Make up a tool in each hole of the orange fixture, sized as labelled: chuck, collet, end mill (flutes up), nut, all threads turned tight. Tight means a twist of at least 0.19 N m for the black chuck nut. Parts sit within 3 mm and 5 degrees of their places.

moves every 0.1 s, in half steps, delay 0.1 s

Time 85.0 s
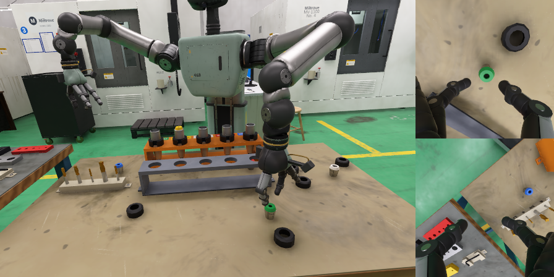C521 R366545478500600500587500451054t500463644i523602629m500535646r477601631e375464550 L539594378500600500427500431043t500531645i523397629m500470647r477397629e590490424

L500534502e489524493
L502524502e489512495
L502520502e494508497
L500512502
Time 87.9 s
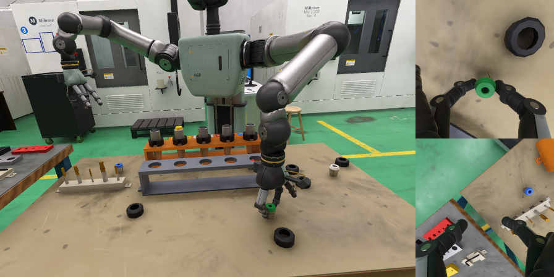C521 R366545477500600500587500451054t500463644i523602629m500535646r477601631e375464550 L538603378501600500427500431023t500522644i523404635m500481646r477403634e588495422

L458428540500498502500r500507505
L441430556
L434440563t500488496i500504502m500520492
L428450568i500505503r500502501
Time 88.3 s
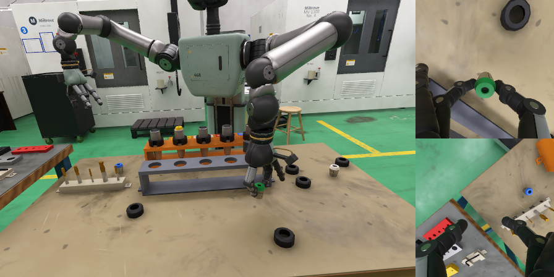C521 R366545478500600500587500451054t500463644i523602629m500535646r477601631e375464550 L530589386500600500428500431023t500522644i523411640m500481646r477410640e589489423

L425454570e455474492
L425460570i500505502r500503501e449472493
L423462572i500503501r500504502e437462496
L423466574i500503501r500505502e436462498
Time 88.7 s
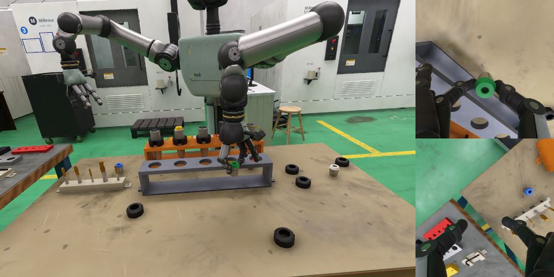C521 R366545477500600500587500451054t500463644i523602629m500535646r477601631e375464550 L514579401500600500428500431023t500522644i523416643m500481646r477413641e581483422

L423466574i500504502r500505503e434470499
L423468572r500505502e428468503
L421466572e423460510
L423468574e423468512
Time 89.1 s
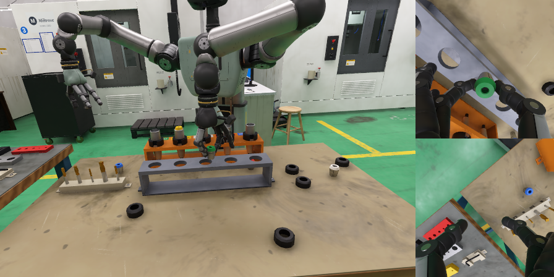C521 R366545478500600500587500451054t500463644i523602629m500535646r477601631e375464550 L496572417500600500428500431023t500522644i523421645m500481646r477419644e566475423

L423468574r500502501e423478512
L425468572e423484514
L425468572e421486518
L423470574e418488524
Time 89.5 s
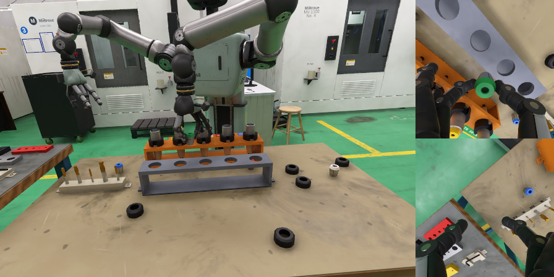C521 R366545478500600500587500451054t500463644i523602629m500535646r477601631e375464550 L479566433501600500428500431023t500522644i523422645m500481646r477422645e549469426

L423470574e417474536
L423472574e418466546
L423474574e418478546
L425482572e420494544
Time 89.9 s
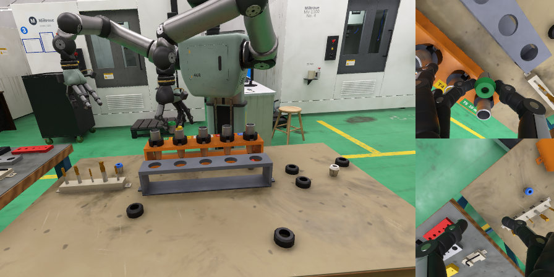C521 R366545478500600500587500451054t500463644i523602629m500535646r477601631e375464550 L462560449501600500428500430023t500522644i523422645m500481646r477423645e531463433

L425488572e420502546
L438500561e432508539
L456514545
L478518524
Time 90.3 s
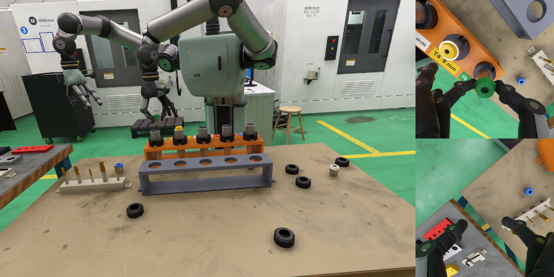C521 R366545478500600500587500451054t500463644i523602629m500535646r477601631e375464550 L446558465501600500428501431023t500522644i523422645m500481646r477423645e514463443

L495508511
L502500502
hold
hold
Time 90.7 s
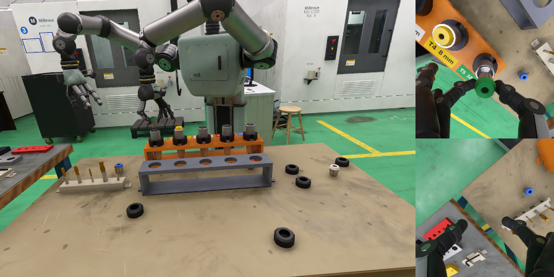C521 R366545478500600500587500451054t500463644i523602629m500535646r477601631e375464550 L443561468501600500428500431023t500522644i523422645m500481646r477423645e511464445

hold
L500512504
L498528504500498502500
L500528504
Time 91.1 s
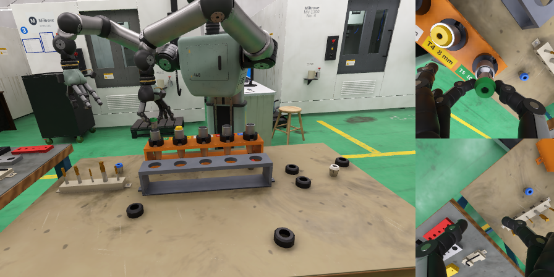C521 R366545478500600500587500451054t500463644i523602629m500535646r477601631e375464550 L442563468500600500428500430023t500522644i523422645m500481646r477423645e510465445

L504520502
L504516502
L502514502
L502508502
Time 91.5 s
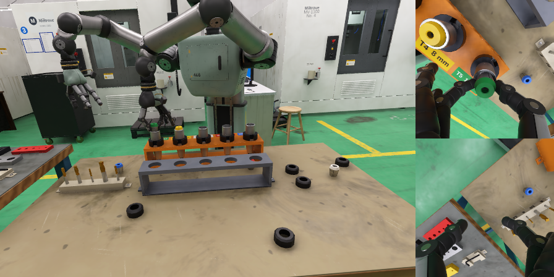C521 R366545478500600500587500451054t500463644i523602629m500535646r477601631e375464550 L442568468500600500429500430023t500522644i523422645m500481646r477423645e509469444

hold
Lm500519494
hold
L502498500
hold
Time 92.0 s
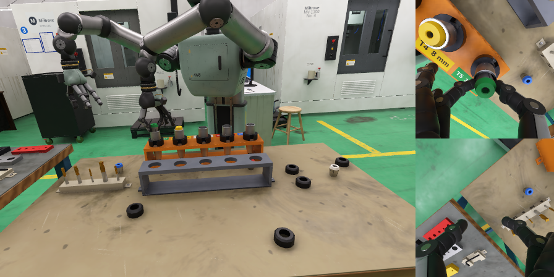C521 R366545478500600500587500451054t500463644i523602629m500535646r477601631e375464550 L442568468500600501429500430023t500522645i523422645m500481646r477423645e509469444

hold
hold
L502498502
hold
hold
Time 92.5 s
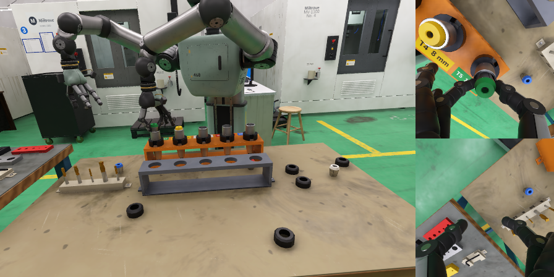C521 R366545478500600500587500451054t500463644i523602629m500535646r477601631e375464550 L442568468500600500429500430023t500522645i523422645m500481647r477423645e509469444

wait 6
Rt500503500m500497500r500502498 L502502502t500493498m500511497
Rt500504500m500495500 L502506502500502500500t500499500m500501500
Lt500501500m500499500
R506500499t500503500m500495499r500502498 L504502500
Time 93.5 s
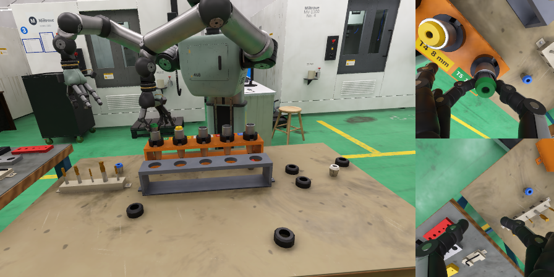C521 R366545478500600500587500451048t500466644i523602629m500532646r477600631e375464550 L442568468500600500428500431025t500524645i523422645m500481646r477423645e509469444

R519508490t500509499i500498502m500487497r500499500 L508480499t500500499m500498500
R536520478t500502501i500501500m500500501r500503497 L516456494m500498501
R553534467i500501500 L544444477t500503499i500498499m500496500r500498499
R562546460500498500500t500498501r500504496 L572448459t500508500i500487493m500491500r500487493
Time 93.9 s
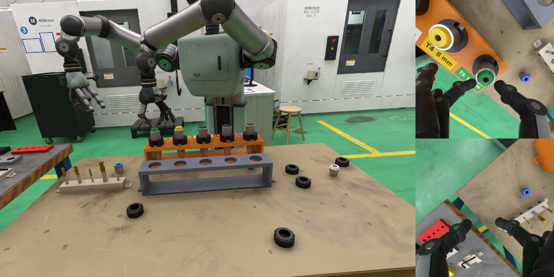C521 R371549474500600500587500451038t500470645i523603629m500526646r477598633e375464548 L444562467500600500428500431028t500524644i523422645m500479647r477423645e511466443

R568554455r500504496 L587460449i500482489r500483491
R568560455498498500500m500501500 L593470446t500504501i500482488r500484490
R564560457498498500500r500506494e500526440 L593478448i500488491r500488491e594482470
R564562459e502530436 L593480448t500501500i500492494r500496496
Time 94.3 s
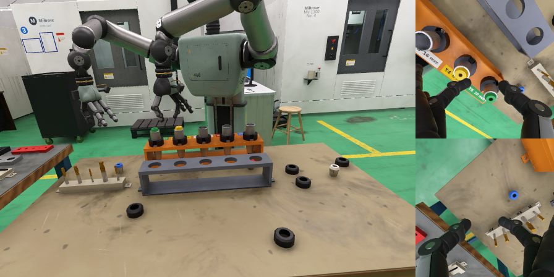C521 R385562464500600501588501452043t500469645i523603629m500530647r477598633e375466536 L463554455499600500428500431043t500531645i523404634m500471647r477405636e530461435

R562564462r500504496e501540434 L593484448r500496496
R560566462498498500500r500504496e505542433 L595484446i500498498e598484492
R555568464e506548435 L595486446r500495496e599476504
R547566469r500504496e506552443 L595486448i500499499e595486507
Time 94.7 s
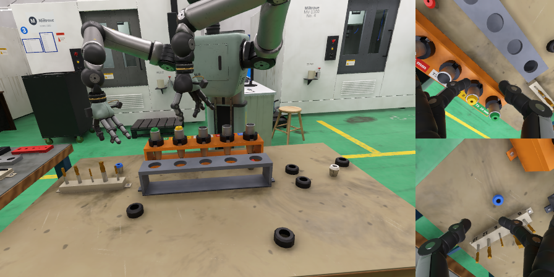C521 R398576455500600501588501453043t500469645i523603629m500530647r477598633e376473521 L483551443499600500428500431044t500532645i523399630m500470647r477406636e552457431

R532558481 L595486448i500498498e595500505
R517544490498498500500 L593488448r500496497e593506507
R508522497 L593488446i500497497r500496497e590508511
Rr500504496 L593488448i500496496r500496496e584508516
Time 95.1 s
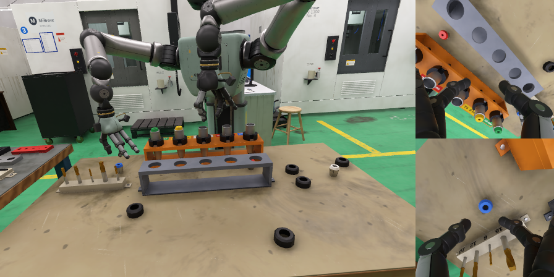C521 R404588451499600500589501454043t500469645i523603629m500530647r477598633e377482512 L503548431499600500428500431044t500532645i523400632m500470647r477401633e574456433

L595486446r500497497e579496528
L595486446i500497498r500496496e572496533
L593488448r500496496e567510525
Rr500506494 L593488446e563518522
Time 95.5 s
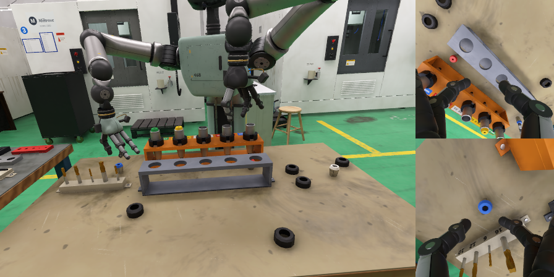C521 R404588452499600500589500454043t500469645i523603629m500530647r477598633e377482512 L524545419499600500428500431044t500532645i523399631m500470647r477401632e593457439

L593490444e554518521
R500500502r500504496 L593490448i500499499e548518519
Rr500504496 L591490449e542518518
L591492447e536518516
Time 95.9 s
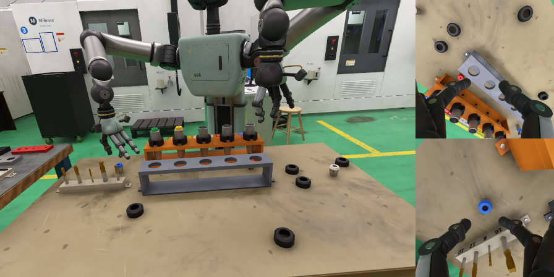C521 R404588451499600500589500454043t500469645i523603629m500530647r477599633e377482512 L544543406499600501428500430044t500532645i523398629m500470647r477401632e607461444

Rr500504496 L591496447e527514513
L588500451e519506512
L568508461e511506507
L546514473e506510499
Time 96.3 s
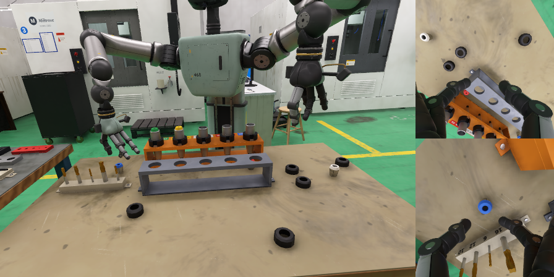C521 R404588451499600500589500454043t500469645i523603629m500530647r477598633e377482512 L564543395500600501428500430044t500532645i523397629m500470647r477401632e614465448

Rr500504496 L523508488e502504498
hold
L498498502
L498498502500500500500
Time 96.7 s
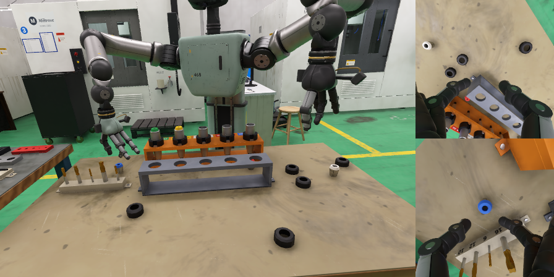C521 R404588451499600500589500454043t500469645i523603629m500530647r477598633e377482512 L568545392500600500428500430044t500532645i523397629m500470647r477401632e616466448

Rr500504496 L498498502
hold
hold
L498498504
R498498504r500504496
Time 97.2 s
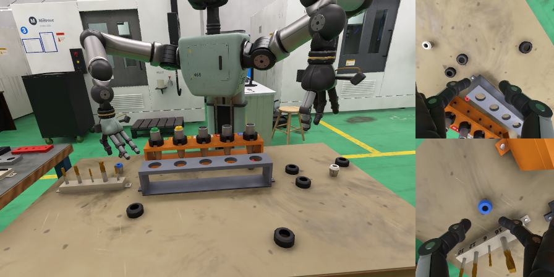C521 R404588451499600500589500454043t500469645i523603629m500530647r477598633e377482512 L568545392500600500428500430044t500532645i523397629m500470647r477401632e615466448

hold
R498500502
hold
hold
R502516504r500504496
